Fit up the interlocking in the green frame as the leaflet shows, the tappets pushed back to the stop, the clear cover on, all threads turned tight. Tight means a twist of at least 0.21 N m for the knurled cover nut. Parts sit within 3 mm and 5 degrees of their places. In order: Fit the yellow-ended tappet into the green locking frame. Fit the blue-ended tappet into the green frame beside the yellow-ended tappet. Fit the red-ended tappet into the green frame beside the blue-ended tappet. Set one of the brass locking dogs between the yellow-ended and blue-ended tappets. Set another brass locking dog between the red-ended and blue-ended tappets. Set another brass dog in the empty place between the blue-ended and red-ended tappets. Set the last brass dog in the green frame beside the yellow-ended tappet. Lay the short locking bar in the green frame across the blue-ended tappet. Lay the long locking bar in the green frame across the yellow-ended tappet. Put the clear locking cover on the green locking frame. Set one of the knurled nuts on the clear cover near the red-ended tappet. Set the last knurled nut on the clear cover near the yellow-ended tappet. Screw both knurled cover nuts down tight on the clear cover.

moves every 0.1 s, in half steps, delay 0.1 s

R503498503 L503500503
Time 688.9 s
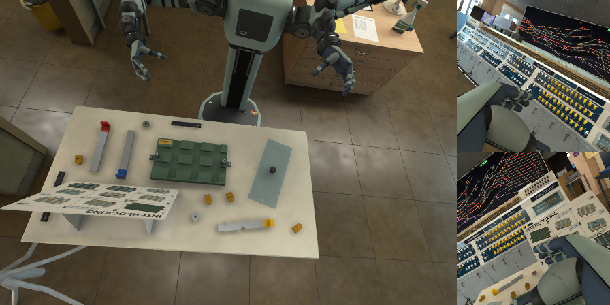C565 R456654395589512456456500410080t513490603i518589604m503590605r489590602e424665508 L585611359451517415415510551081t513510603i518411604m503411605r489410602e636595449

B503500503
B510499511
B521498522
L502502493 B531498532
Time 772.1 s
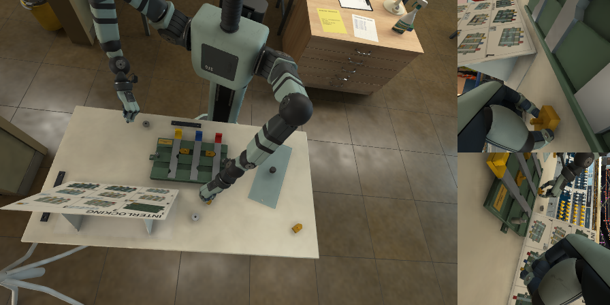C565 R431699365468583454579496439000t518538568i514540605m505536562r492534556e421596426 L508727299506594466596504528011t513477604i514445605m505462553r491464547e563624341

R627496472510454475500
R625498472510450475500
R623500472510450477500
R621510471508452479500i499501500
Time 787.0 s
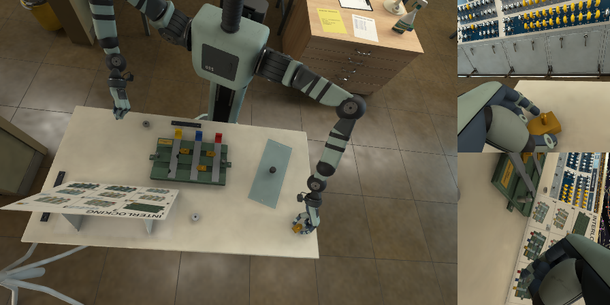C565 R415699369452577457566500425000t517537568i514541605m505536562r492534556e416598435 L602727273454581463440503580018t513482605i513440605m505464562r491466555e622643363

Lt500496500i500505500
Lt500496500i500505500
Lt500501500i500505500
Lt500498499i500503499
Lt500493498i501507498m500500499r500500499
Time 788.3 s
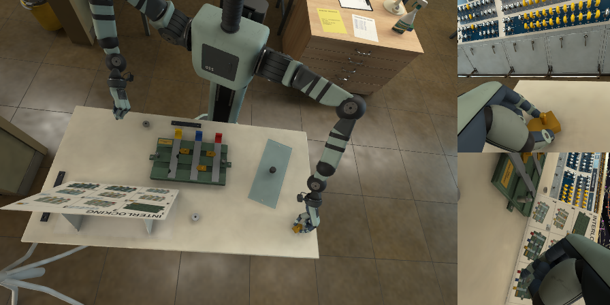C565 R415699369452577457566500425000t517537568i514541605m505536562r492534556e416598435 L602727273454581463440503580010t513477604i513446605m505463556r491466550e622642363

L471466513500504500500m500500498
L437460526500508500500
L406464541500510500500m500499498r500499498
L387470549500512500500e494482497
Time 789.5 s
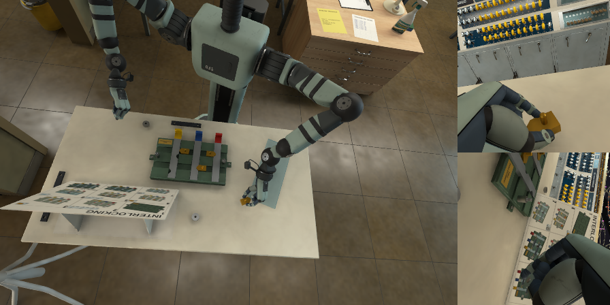C565 R414699369452577457566500425000t517537568i514541605m505536562r492534556e416598434 L543717298447581476463503593011t513477604i513446605m505462553r491465547e608630353

L383498551500516500500
L383496549500516500500e393492460
L383498549500516500500e391496467
L383498549500518500500e384500475
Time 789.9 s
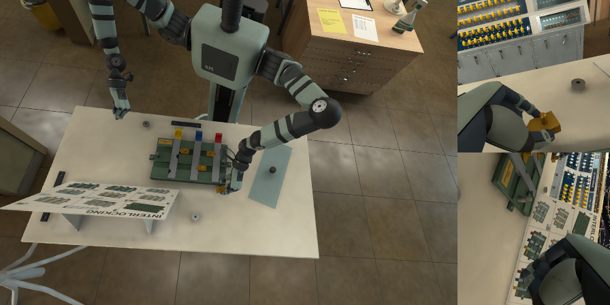C565 R414699369452577457566500425000t517537568i514541605m505536562r492534556e416598435 L518717308444581483475502597011t513477604i513446605m505462553r491465547e587627343

L383496549500518500500e383502485
L383496551500516500500e384506493
L383498551500516500500
L383498549500514500500
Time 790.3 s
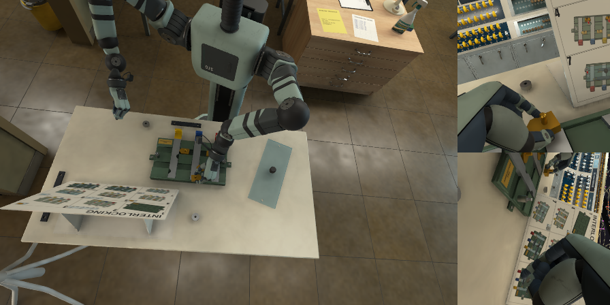C565 R414699369452577457566500425000t517537568i514541605m505536562r492534556e416598435 L493717319442581490487502599011t513477604i513446605m505462553r491465547e563627340

L385498549500514500500
L393498546500512500500
L410498540500510500500
L437502528500506502500
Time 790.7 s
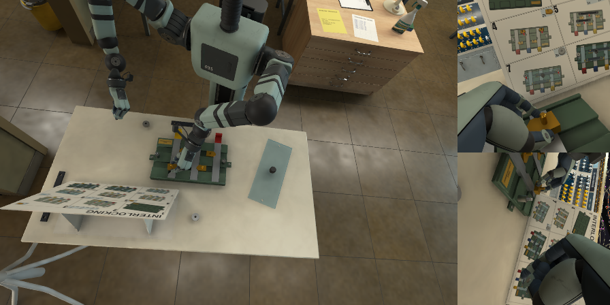C565 R414699369452577457566500425000t517537568i514541605m505536562r492534556e416598435 L469718329442581496496502600011t513477604i513446605m505462553r491465547e541630343

L462506518500504502500
L485506509
hold
hold
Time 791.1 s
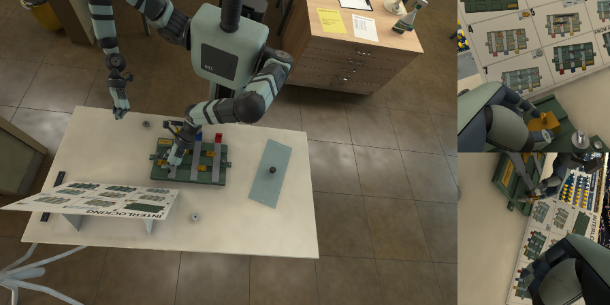C565 R414699369452577457566500425000t517537568i514541605m505536562r492534556e416598434 L461719332442581498499502600011t513477604i513446605m505462553r491465547e533632346

L504498502
hold
L504502500500502500500
L504506500500504500500
L506508501500504500500
L504508500500504500500
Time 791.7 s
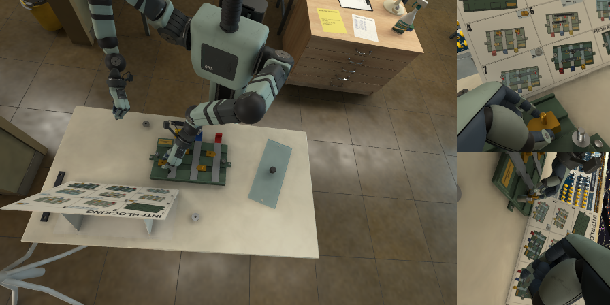C565 R414699369452577457566500425000t517537568i514541605m505536562r492534556e416598435 L461720332442581498500502600011t513477604i513446605m505462553r491465547e533633345

L504508500
L504508502
L506508503
L506508501
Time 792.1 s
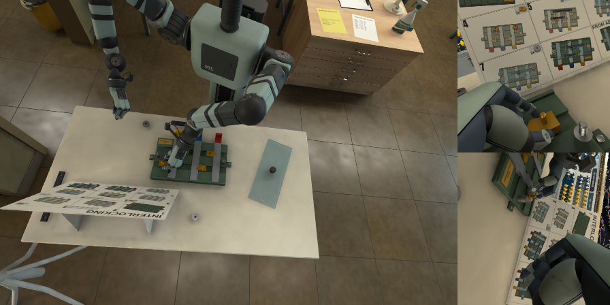C565 R414699369452577457566500425000t517537568i514541605m505536562r492534556e416598435 L462722332442581500502502600011t513477604i513446605m505462553r491465547e534634345

L504508500
L504508500
hold
L502498500
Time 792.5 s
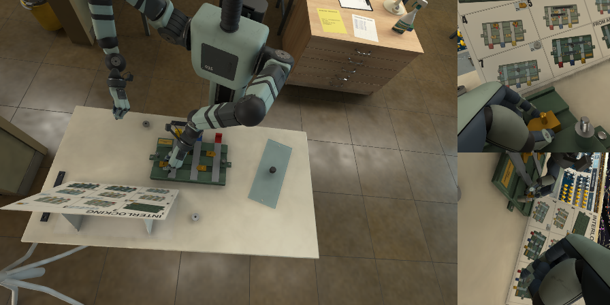C565 R414699369452577457566500425000t517537568i514541605m505536562r492534556e416598434 L462723332441581499502502600011t514477604i513446605m505462553r491465547e534635345

L502498502
hold
hold
hold
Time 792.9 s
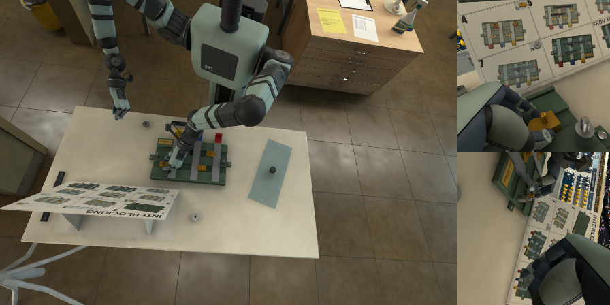C565 R414699369452577457566500425000t517537568i514541605m505536562r492534556e416598434 L462723332442581500502502600011t514477604i513446605m505462553r491465547e534635345

hold
Lt499490497i502510497r500499500
L502496502t500496499i501504499
Lt500501500i500499500r500501500
L502490502r500501500
